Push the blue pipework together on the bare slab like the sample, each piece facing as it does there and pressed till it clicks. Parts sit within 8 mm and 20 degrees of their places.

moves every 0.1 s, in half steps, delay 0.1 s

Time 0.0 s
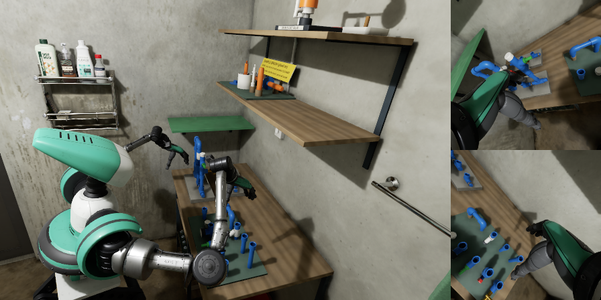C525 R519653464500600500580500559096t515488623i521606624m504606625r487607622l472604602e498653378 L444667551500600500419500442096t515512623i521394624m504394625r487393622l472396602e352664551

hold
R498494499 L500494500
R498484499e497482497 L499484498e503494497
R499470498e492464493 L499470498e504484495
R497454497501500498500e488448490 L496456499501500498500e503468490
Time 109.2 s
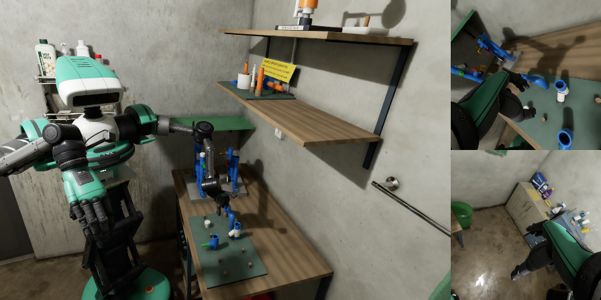C525 R428610376500600500573500432096t515488623i521606624m504606625r487607622l472604602e334602388 L505695493501600500462500408048t515484624i524422625m506422625r490459566l479461560e478617550

L480536411500468500500
L482534426500474500500
L486530442498480499500
L492520462498486499500
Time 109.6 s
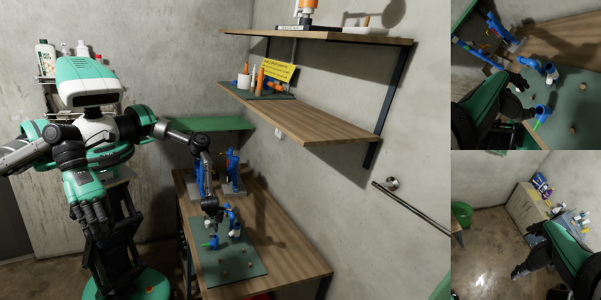C525 R428610375500600500573500432096t515488623i521606624m504606625r487607622l472604602e335602388 L501702476500600501482501402048t515484624i524422625m506422625r490459566l479461560e475625528

L497510482
hold
hold
hold
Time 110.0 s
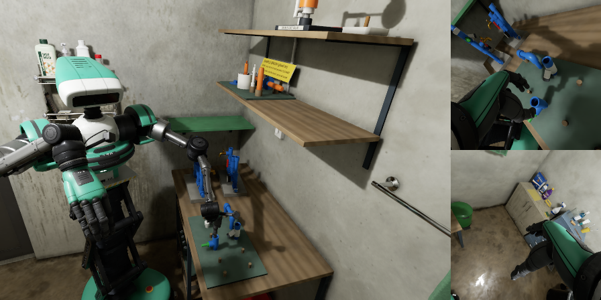C525 R428610376500600500573500432096t515488623i521606624m504606625r487607622l472604602e335602388 L501704472500600500486500401048t515484624i524422625m506422625r490459566l479461560e473627521

hold
L499516498t500498500i500502500m500502500
L496534493t500495500i500505500m500505500
L495546494
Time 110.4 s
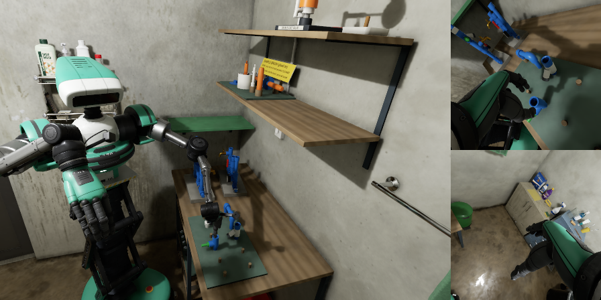C525 R428610376500600500573500432096t515488623i521606624m504606625r487607622l472604602e335602388 L501706472500600500486500401045t515483624i524423625m506423625r490459566l479461560e473628521

L497542497t500496500i500505500m500505500
L500534500500500500500t500496500i500505500m500504500
L500524500i500505500m500504500
Lt500496500i500505500m500504500
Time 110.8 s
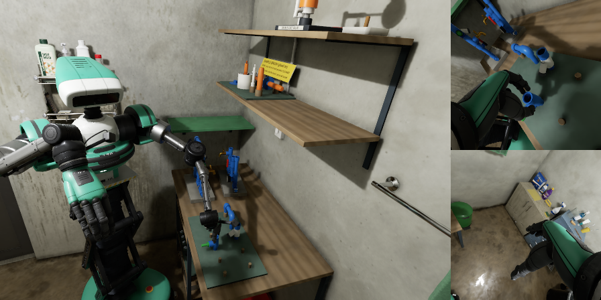C525 R428610376500600500573500432096t515488623i521606624m504606625r487607622l472604602e334603388 L500714471500600500486500401033t515478624i524430625m506429625r490459566l479461560e470632518

Lt500496500i500505500m500504500
Lt500496500i500505500m500504500
Lt500496500i500505500m500504500
Lt500501500i500499500m500504500
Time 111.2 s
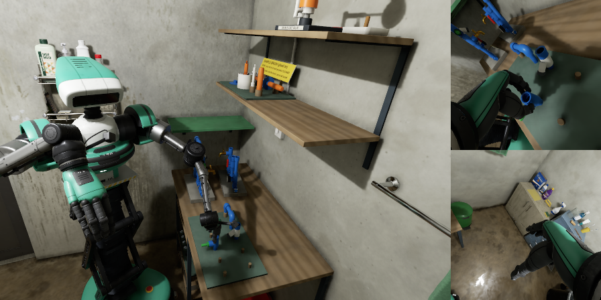C525 R428610376500600500573500432096t515488623i521606624m504606625r487607622l472604602e335602388 L500715471500600500486500401025t515475625i524435626m506434625r490459566l479461560e470633517

Lt500499500i500502500m501500500
Lt500491498i499505499m500502499r500500499l500500499
Lt501484496i499508498m500505498r500500497l501500497
Lt501484496m499506498
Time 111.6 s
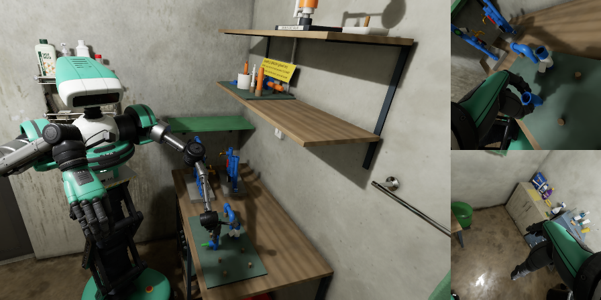C525 R428610376500600500573500432096t515488623i521606624m504606625r487607622l472604602e335603388 L500715471500600500486500401023t515474624i524436626m507435625r490459565l478461559e470633518

Li499509497m499507497r500500497l501499497
Lr500500497
L500490500t502486497l500500498
L500474500m500506498r500500497l500500498e509482505
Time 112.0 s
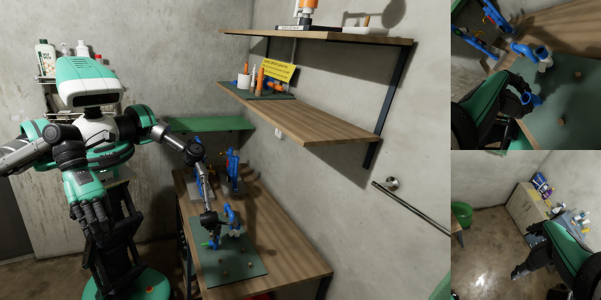C525 R428610376500600500573500432096t515488623i521606624m504606625r487607622l472604602e335603388 L500715471500600500486500401022t514473624i524436625m506436625r490459561l479460555e470633517

L499454510500504500500e518470524
L497438530500510500500t503485496r500499497l500499498e529462552
L497432555500518500500t503484496l500499498
L496432578501524502500t503482495i498509498m500507498
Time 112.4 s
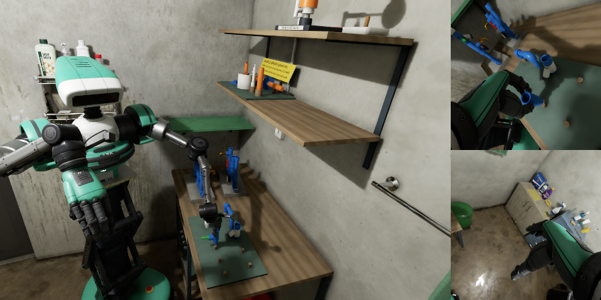C525 R428610375500600500573500432096t515488623i521606624m504606625r487607622l472604602e334602388 L500705475500600500481500402022t515473625i524436625m506436625r490459558l479459553e473628523

L499436591501526502500t503480494i498510497m500508497r499499499l500499499
L499440598500528500500t503479494i498511497m500509497r499499499l500499499
L498444599500528500500i498512496
L498446599502528501500t503480494r500499499
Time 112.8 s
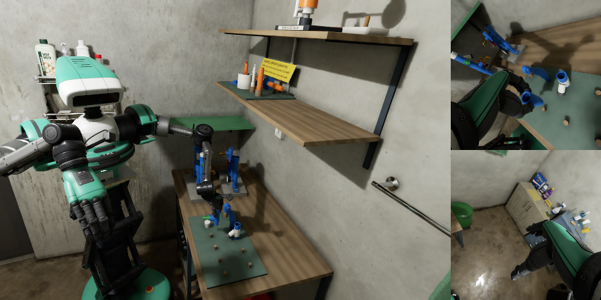C525 R428610376500600500573500432096t515488623i521606624m504606625r487607622l472604602e334602388 L500691495500600500461500408021t515472624i524436626m506436625r490458556l478458551e477618551

L498448599501528502500
L500450600501528502500
L502450601500528500500
L504452603500528500500
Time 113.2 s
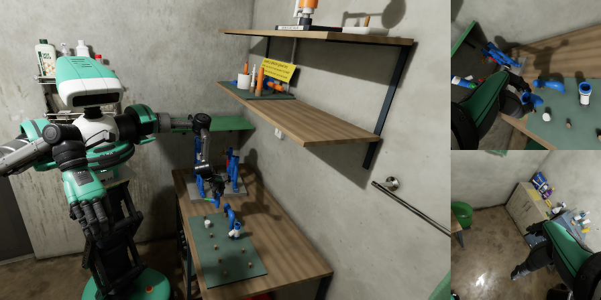C525 R428610376500600500573500432096t515488623i521606624m504606625r487607622l472604602e334602388 L500682513499600500446500416021t515472624i524436626m506436625r490457556l478458551e473613569

L505454604502528501500
L507454604502528501500
L507456604502528501500
L509458607500528500500e387490594
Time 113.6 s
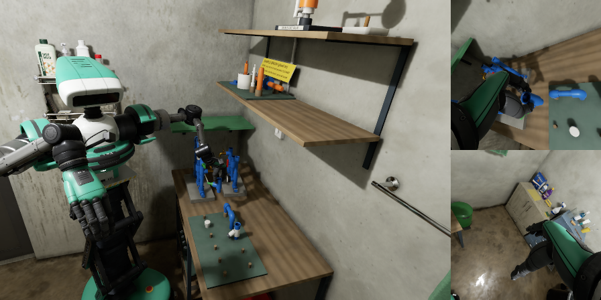C525 R428610376500600500573500432096t515488623i521606624m504606625r487607622l472604602e334602388 L501673534500600500430500429021t515472624i524436626m506436625r490457556l478458551e459608592

L509460607500528500500e379496581
L511462607500528500500
L513464608500528500500
L513466608500528500500
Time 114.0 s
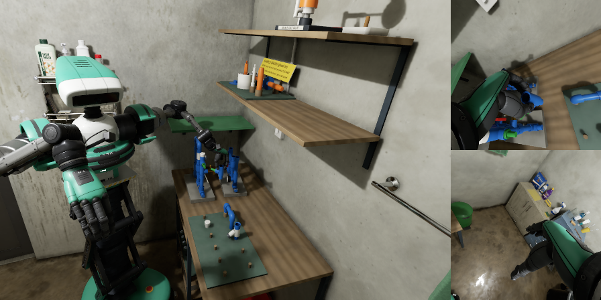C525 R428610376500600500573500432096t515488623i521606624m504606625r487607622l472604602e334602388 L503665555499600500417499444021t515472624i524436626m506436625r490457556l478458551e435606609

L515466608501528498500
L516468609502528499500e408498515
L518470609502528501500e420502510
L520472610500528500500e436502504
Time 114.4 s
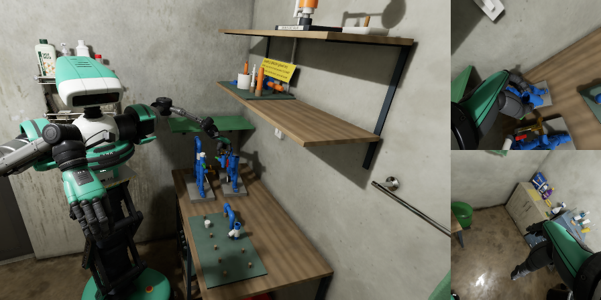C525 R428610376500600500573500432096t515488623i521606624m504606625r487607622l472604602e334602388 L506659576500600500408500461021t515472624i524436626m506436625r490457556l478458551e413605614

L521474608500528500500e458500500
L523478609500528500500e473504500
L525482609500528500500e487508501
L527484610501530498500e502510501
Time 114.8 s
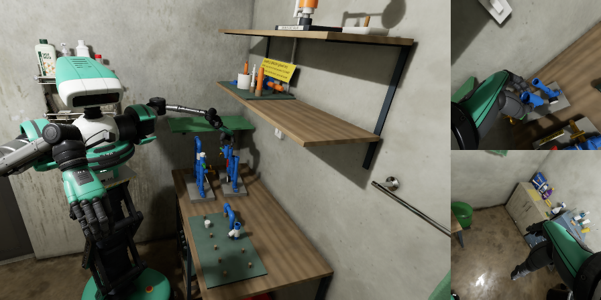C525 R428610376500600500573500432096t515488623i521606624m504606625r487607622l472604602e335602388 L510654598499600499402499479021t515472624i524436626m506436625r490457556l478458551e404605615

L527488608502530499500e521516500
L529490608502528501500e534518499
L530496606502528501500e549524497
L533494608501528498500e564520494
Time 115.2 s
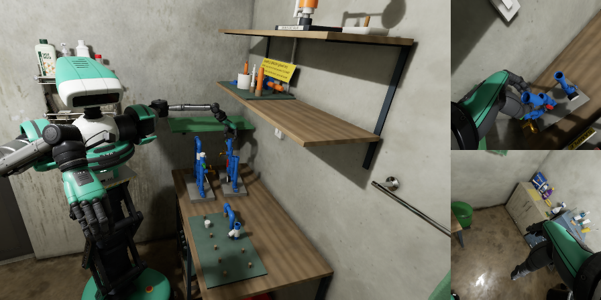C525 R428610376500600500573500432096t515488623i521606624m504606625r487607622l472604602e334603388 L516652620499600499400499499021t515472624i524436626m506436625r490457556l478458551e407608615

L532502605502528499500e576516491
L530502596502526501500e586508483
L525504580502522501500
L519504564502516501500
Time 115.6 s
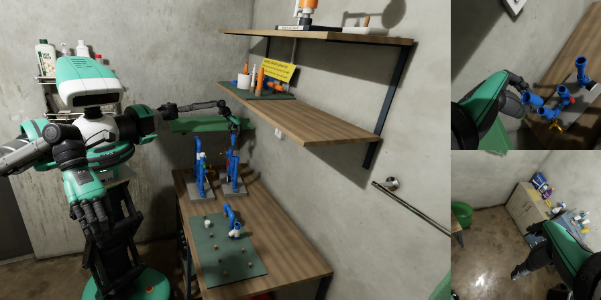C525 R428610376500600500573500432096t515488623i521606624m504606625r487607622l472604602e334603388 L523652640500600499402500518021t515472624i524436626m506436625r490457556l478458551e422611613

L511502543502510499500
L504500522
Lt504480494m500509496
L498498501502500501500
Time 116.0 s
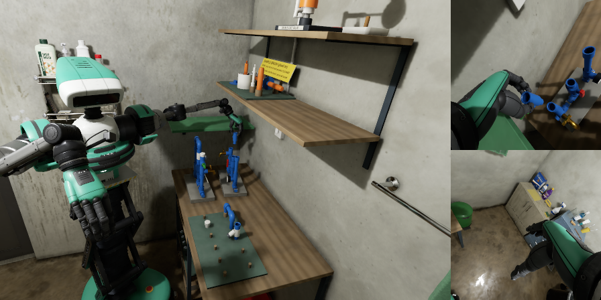C525 R428610376500600500573500432096t515488623i521606624m504606625r487607622l472604602e335603388 L525653647500600500403500524021t515472624i524436626m506436625r490457556l478458551e434611609

hold
L498500499
L490504493502498501500
L479508488504496501500
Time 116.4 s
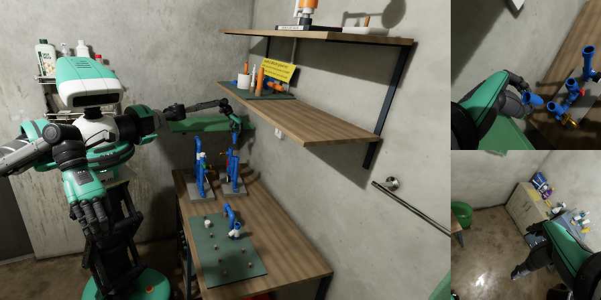C525 R428610376500600500573500432096t515488623i521606624m504606625r487607622l472604602e335603388 L525653647500600500403500524021t516473625i524436626m506436625r490457556l478458551e434611609

L471512483506494502500
L473516484506496502500
L481518486504498501500
L492518493
